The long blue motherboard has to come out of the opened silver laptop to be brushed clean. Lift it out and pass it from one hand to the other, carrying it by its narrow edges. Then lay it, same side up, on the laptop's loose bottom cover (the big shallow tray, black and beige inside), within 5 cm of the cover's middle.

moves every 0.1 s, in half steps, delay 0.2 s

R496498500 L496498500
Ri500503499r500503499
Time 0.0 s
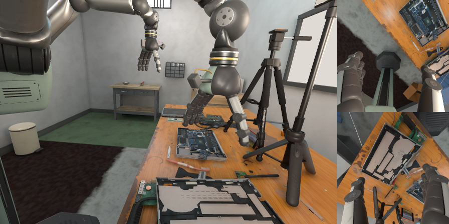C517 R528535333500600500434500575126t500425645i523574647m500574647r477574647e466446293 L473505451499600500565500424126t500576645i523426647m500426647r477426647e391433443

Ri500511495r500511495
Ri500517491r500517491
Ri500519489r500519489
Ri500514491r500514491
Ri500512491r500512491
Ri500509493r500509493
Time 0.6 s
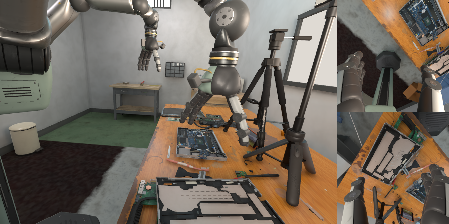C517 R528535333500600500434500575126t500425645i523591638m500574647r477591638e466446293 L473505451499600500565500424126t500576645i523426647m500426647r477426647e391433443

hold
Ri500504497r500504497
hold
R498498498
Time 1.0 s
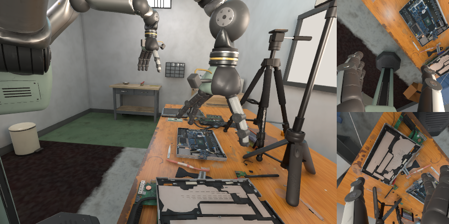C517 R528535333500600500434500575126t500424645i523602629m500574647r477602629e466446293 L473505451499600500565500424126t500576645i523426647m500426647r477426647e391433443

R496500494502502500500
R496502490506504502500
R496502488508504502500
R496504486508504504500
R493508484510504504500
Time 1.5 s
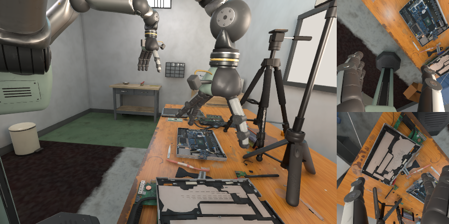C517 R528536332499600503435497576126t500424645i523603629m500574647r477603629e465447290 L473505451499600500565500424126t500576645i523426647m500426647r477426647e391433443

R493512482512506504500
R491514484514506506500
R490518486516506507500
R488524490518504507500e501544470
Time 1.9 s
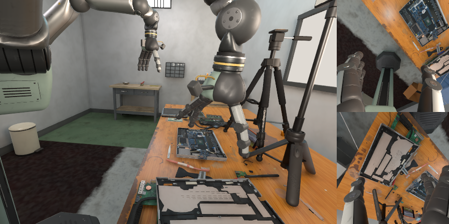C517 R527538328497599512438489578126t500424645i523603629m500574647r477603629e464453284 L473505451499600500565500424126t500576645i523426647m500426647r477426647e391433443

R488528494520504509500e503550470
R486530500520504509500e503554472
R484534507522502509500e505560474
R483536517524500511500e507564478
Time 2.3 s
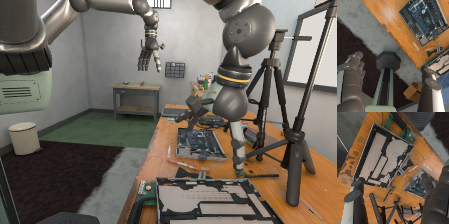C517 R525544327491596526442473577126t500424645i523603629m500574647r477603629e463463277 L473505451499600500565500424126t500576645i523426647m500426647r477426647e392433444

R483536527524498511500e511564486
R483538537526496511500e516568491
R482538547526494511500e520574497
R480536559526490511500e524570503
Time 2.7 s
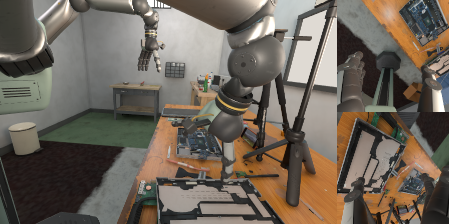C517 R522552331483589543445455571126t500424645i523603629m500574647r477603629e465476273 L473505451499600500565500424126t500576645i523426647m500426647r477426647e391433443

R480530569526488511500e531568515
R481526577526486509500e533568525
R481520587526484507500
R479512593524482507500
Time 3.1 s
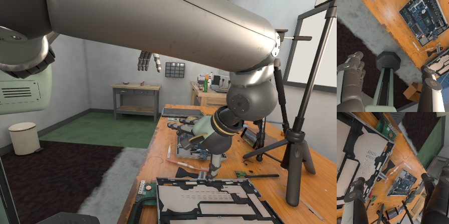C517 R519560345473576558445438555126t500424645i523603629m500574647r477603629e470491276 L473505451499600500565500424126t500576645i523426647m500426647r477426647e391433444

R477506595522478505500e540552551
R477498599520474499500e544536556
R477492599514470492500e542520563
R473490597508468486500e544514566
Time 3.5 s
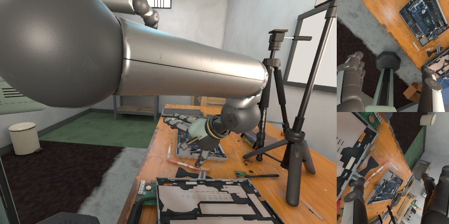C517 R515563364460564566441427535126t500424645i523603629m500574647r477603629e479501285 L473505451499600500565500424126t500576645i523426647m500426647r477426647e391432444

R477490587503468482500e540506569
R477494581499468480500e543498573
R484498571495472480500e535486571
R490502562491474480500e535474575
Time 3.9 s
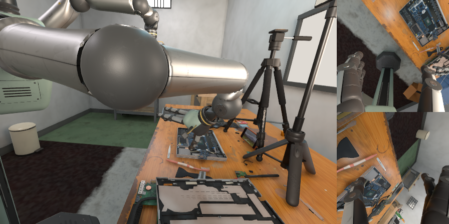C517 R510562385452565558428433515126t500424645i523603629m500574647r477603629e488502299 L473505451499600500565500424126t500576645i523426647m500426647r477426647e391432444

R496502552487476480500e531468577
R502498546485478479500e523464577
R509496538485482477500e520462567
R515494529485484475500e512452562
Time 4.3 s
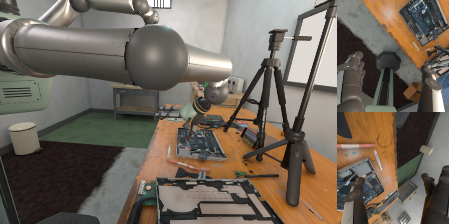C517 R509563398452576543417445504126t500424645i523603629m500574647r477603629e494496315 L473505451499600500565500424126t500576645i523426647m500426647r477426647e391433443

R525492519481486475500e510448564
R534490509479492475500e506450560
R538490503479494475500e500446554
R544488494481496475500e498452548
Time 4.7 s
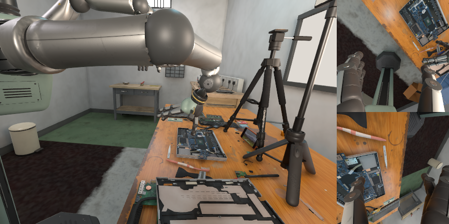C517 R515562403462588528408461500126t500424645i523603629m500574647r477603629e496485327 L473505451499600500565500424126t500576645i523426647m500426647r477426647e391432444

R546480490483500477500e495458542
R546476488483502477500e493456540
R542476487483500479500e489456536
R541472485485500479500e489460530
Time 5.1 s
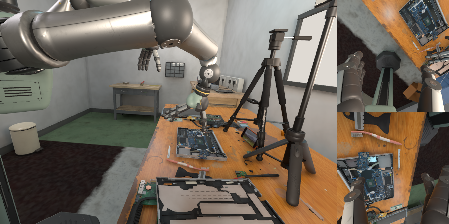C517 R525559401478596514403477503126t500424645i523603629m500574647r477603629e495475335 L473505451499600500565500424126t500576645i523426647m500426647r477426647e391432443

R537472485487502480500e491468524
R534472487489502484500e491474522
R528476489492502486500e493480522
R520480489494502488500e493482516
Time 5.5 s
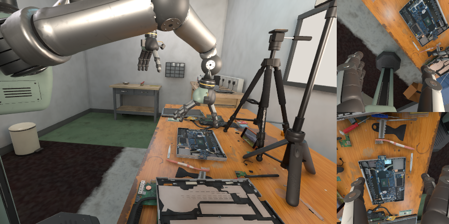C517 R535554398492600505400492506126t500424645i523603629m500574647r477603629e493467339 L473505451499600500565500424126t500576645i523426647m500426647r477426647e391432443

R514482492496500492500
R506488496498500494500
hold
R498498500
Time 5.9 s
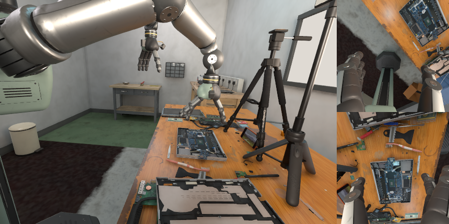C517 R539550396499600500400499506126t500424645i523603629m500574647r477603629e492464341 L473505451499600500565500424126t500576645i523426647m500426647r477426647e391433443

hold
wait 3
R496496498
R494494498
hold
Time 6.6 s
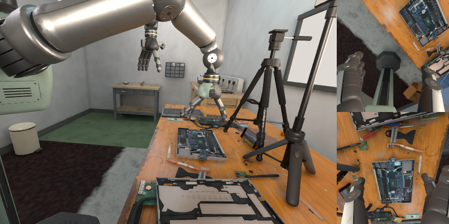C517 R540550396500600500400500507126t500424645i523603629m500574647r477603629e492464341 L473505451499600500565500424126t500576645i523426647m500426647r477426647e391433443

hold
R496498500
hold
R496500500t500502500m500499500 L494500500
R496508500t500505500m500495500 L488504504500494500500
R496520500t500508500m500492500 L482510513498488500500
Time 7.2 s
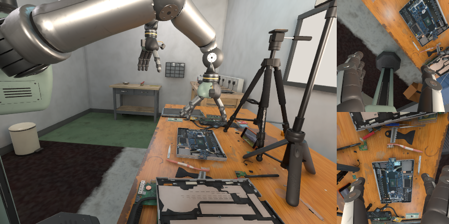C517 R539550395500600500400500507126t500425645i523603629m500574647r477603629e492464340 L473505451499600500565500424126t500576645i523426647m500426647r477426647e391433443

R496526500t500510500m500490500 L473516521498480498500
R496526502t500510500m500489500 L463522529498472498500
R496526502t500509500m500489500 L455528534496468500500
R496528500t500507499m500489499 L453532536496466500500
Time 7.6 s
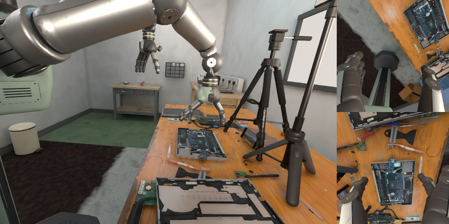C517 R539555395500600500400500507109t500435645i523603629m500562647r477603629e493466340 L468508455500600499576499435126t500576645i523426647m500426647r477426647e387432452

R498528498500500500500t500506499m500489499 L451532538496464500500
R498528498t500506500m500489500 L451532538496462500500
R498526500t500507500m500489500 L453530536496462498500
R496526500t500508500m500489500 L453530536498464498500
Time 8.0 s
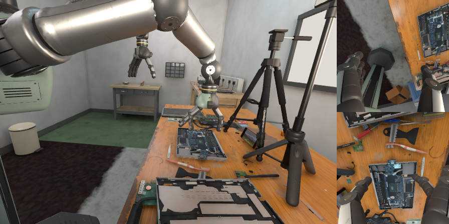C517 R539562395500600500400500507089t500443645i523603629m500549646r477603629e494470341 L459516463501600496591497458126t500576645i523426647m500426647r477426647e380434468

R496528498t500509500m500495500 L451530536496464500500
R498526500t500509500m500495500 L451532536496464500500
R498528500t500509500m500496500 L451532538496464500500
R496528500t500509499 L451532538496464500500
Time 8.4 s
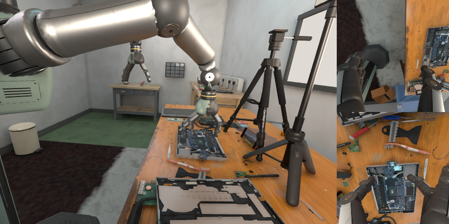C517 R539568395500600500400500507072t500451645i523603629m500540646r477603629e495473341 L449523471503600494599496484126t500576645i523426647m500426647r477426647e370439482

R496528500t500498500m500498500 L451530536496462500500
R496528500t500507500i500498502m500485498r500498502 L451532536496462500500
R498526500t500501500i500499500m500499500r500499500 L453532536498464498500
R498526498t500504500e504524506 L453530538498464498500
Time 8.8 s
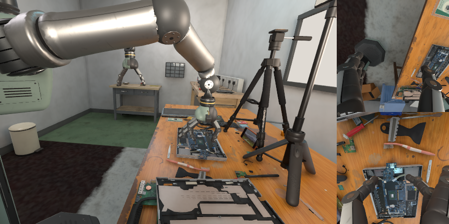C517 R539575396500600500400500507062t500456645i523603629m500535646r477603629e495476341 L439530479505600492599496513126t500576645i523426647m500426647r477426647e360445493

R496526500t500503500i500501499m500507501r500501499 L453530536496464500500e457522530
R496528500i500504496r500504496 L453532536496464500500
R498526500i500504496r500504496 L453530536496464500500
R496524498i500504497r500504497 L451532536496464500500
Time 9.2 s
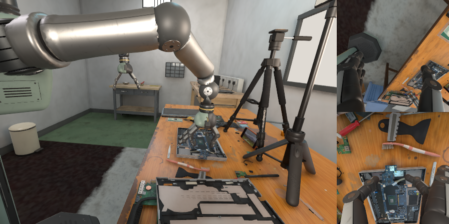C517 R539581396500600500400500507058t500460645i523600632m500536647r477600632e496480342 L430537487509599491592496539126t500576645i523426647m500426647r477426647e349450500

R498512500i500504496r500504496 L451532536498464500500
Ri500503497r500503497 L453532536498464498500
Ri500501499r500501499 L453530536496464498500
L453530534496464500500
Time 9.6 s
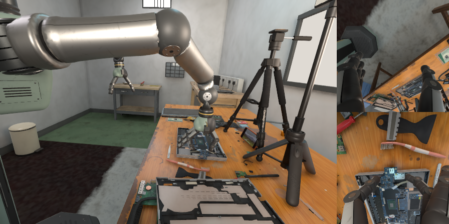C517 R539585396500600500400500507058t500461645i523603629m500537647r477603629e496482343 L420544495511599492577496563126t500576645i523426647m500426647r477426647e338457506

L453532536496462500500e458524509
L455532534496464500500
L457528532498466500500
L461524527498470500500
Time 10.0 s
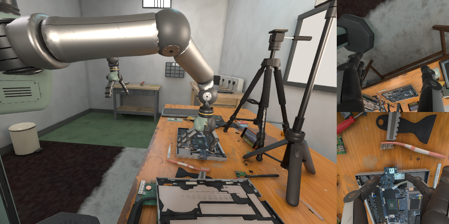C517 R539585396500600500400500507058t500461645i523603629m500537647r477603629e496482343 L411551503514599492557499582126t500576645i523426647m500426647r477426647e327463508

L469520521498478500500
L481512515500484500500
L490504506
L496500500500498500500
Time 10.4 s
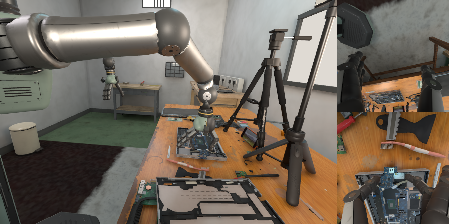C517 R539585396500600500400500507058t500461645i523603629m500537647r477603629e496482343 L404556508515599493541500591126t500576645i523426647m500426647r477426647e320468509

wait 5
R500498498 L498496498
hold
hold
hold
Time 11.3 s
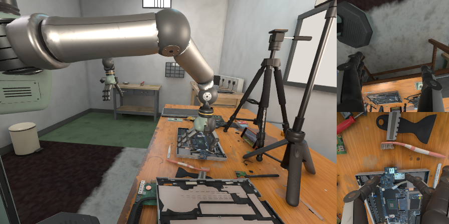C517 R539585396500600500400500507058t500461645i523603629m500537647r477603629e496482343 L404556508515599493541500591126t500576645i523426647m500426647r477426647e320468509

R502512496e502520508
R508526492e504536504
R506532492e502530508
R502530496
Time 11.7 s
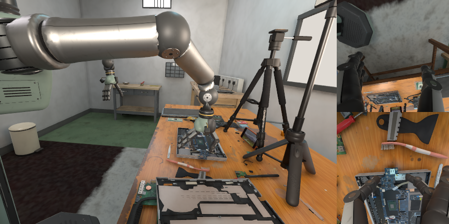C517 R540588395500600500400500507058t500461645i523603629m500537647r477603629e497486343 L404556508515599493541500591126t500576645i523426647m500426647r477426647e320468509

R500526500
R498524498
R498514498
R498504500
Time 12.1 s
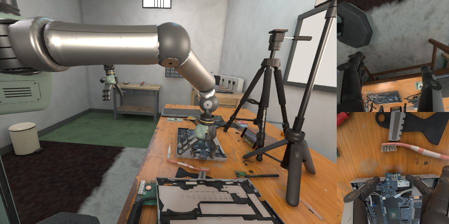C517 R541594394500600499400500507058t500461645i523603629m500537647r477603629e497490344 L404556508515599493541500591126t500576645i523426647m500426647r477426647e320468509

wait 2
Rt500501500
R498500498
R498504498t500501499
R498506500
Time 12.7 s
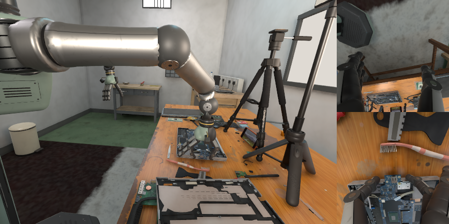C517 R541595394500600500400500507058t500461645i523603629m500537647r477603629e497490344 L404556508515599493541500591126t500576645i523426647m500426647r477426647e320468509

R498506500
R498504500
R500504500
R498498498
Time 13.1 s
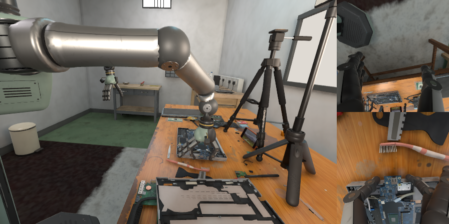C517 R541596394500600500400500507057t500462644i523603629m500537647r477603629e497491344 L404556508515599493541500591126t500576645i523426647m500426647r477426647e320468509

hold
Rt500500501
hold
Rt500499501
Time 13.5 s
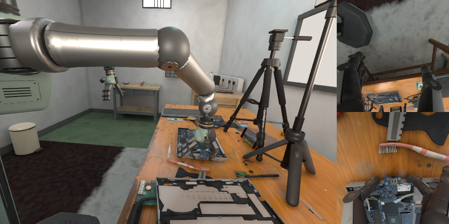C517 R541596394500600500400500507057t500462645i523603629m500537647r477603629e497491344 L404556508515599493541500591126t500576645i523426647m500426647r477426647e320468509

hold
R500498500
R500496500
hold
R498496500
R498496500
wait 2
Rt500502500m500498500
Rt500505500m500495500
hold
Rt500505500m500495500
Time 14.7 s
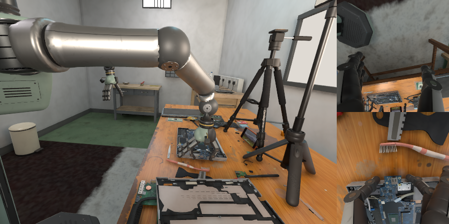C517 R541596394500600500400500507057t500462645i523603629m500536647r477603629e497491344 L404556508515599493541500591126t500576645i523426647m500426647r477426647e320468509

Rt500505500m500495500
Rt500506500m500495500
Rt500506499m500495500
Rt500506499m500495500
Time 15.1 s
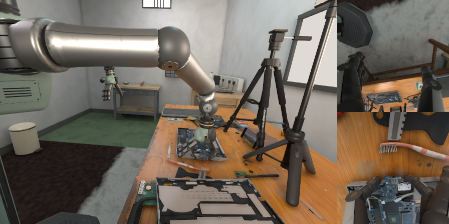C517 R541596394500600500400500507047t500466646i523603629m500531647r477603629e497491344 L404556508515599493541500591126t500576645i523426647m500426647r477426647e320468509

Rt500506499m500495500
Rt500505500m500495500
Rt500505500m500495500
Rt500501500m500499500
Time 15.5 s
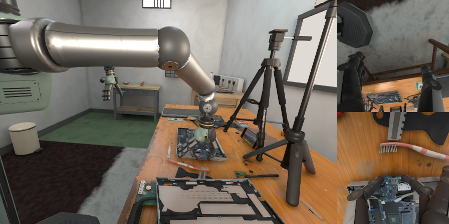C517 R541596394500600500400500507036t500471645i523603629m500525647r477603629e497491344 L404556508515599493541500591126t500576645i523426647m500426647r477426647e320468509

Rt500504499i500497502m500494498r500497502
Ri500494505r500494505
Rt500505499i500494505m500493498r500494505
Ri500494505m500496499r500494505
Rt500504499i500494505r500494505
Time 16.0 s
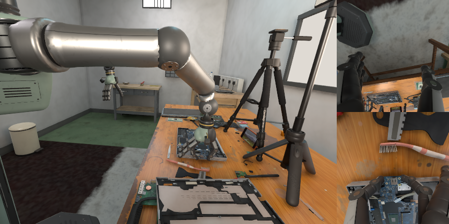C517 R541596394500600500400500507030t500473645i523599632m500521646r477599632e497491344 L404556508515599493541500591126t500576645i523426647m500426647r477426647e320468509

Rt500504499i500493505m500498500r500493505
Rt500504499i500495503m500497500r500495503
R498496498i500498501r500498501
R498486498i500498501r500497501
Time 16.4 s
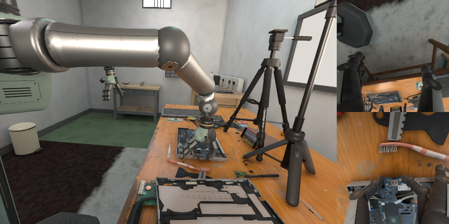C517 R541596394500600500400500507027t500475644i523592638m500520646r477592637e497491344 L404556508515599493541500591126t500576645i523426647m500426647r477426647e320468509

R496476498500502500500t500504499m500497499
R482464499500506500500t500503500r500499501
R464460497500512500500i500501500r500501500
R448472498500520500500
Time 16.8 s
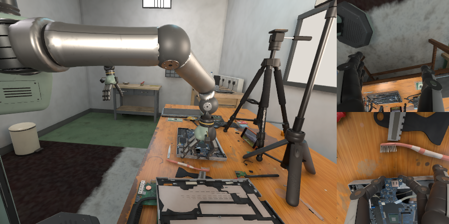C517 R540593394500600500400500508024t500477644i523589639m500519646r477589639e497488342 L404556508515599493541500591126t500576645i523426647m500426647r477426647e320468509

R436488500500526500500m500497500
R432496504500526500500i500501499
R432498508500526500500t500502500i500502498r500501500
R432498510500526502500
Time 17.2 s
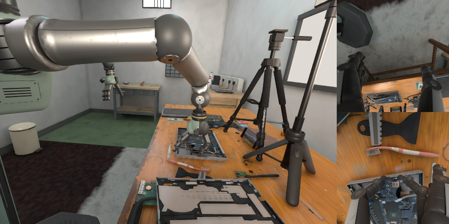C517 R528588395500600500403500524022t500478644i523591639m500518646r477590639e497487335 L404556508515599493541500591126t500576645i523426647m500426647r477426647e320468509

R432498514502524502500t500503499i500499500m500497499
R433498518500526500500t500503499m500496499r500503498
R435498520500526500500t500503499i500497502e501500516
R441500526500528502500e501498524
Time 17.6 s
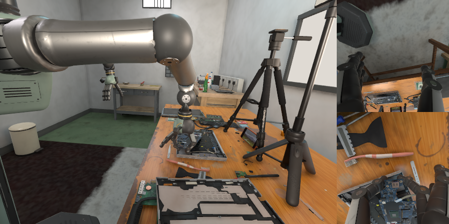C517 R514588398500600500409500542020t500479644i523591638m500517646r477592638e497488333 L404556508515599493541500591126t500576645i523426647m500426647r477426647e320468509

R445498530502530502500
R451498532500532500500t500502500
R455498534500534500500t500502500
R457498538502536500500t500502500m500498500e498498544
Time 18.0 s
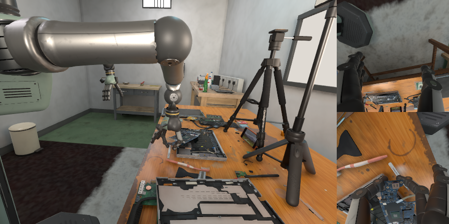C517 R502588404500600500421500561016t500481644i523589639m500515646r477594636e497489338 L404556508515599493541500591126t500576645i523426647m500426647r477426647e320468509

R459498537502534500500e496488548
R463498535500532500500t500502500m500498500e496492546
R469498531500528502500t500502500m500497500e495502540
R477498525502522502500t500503500
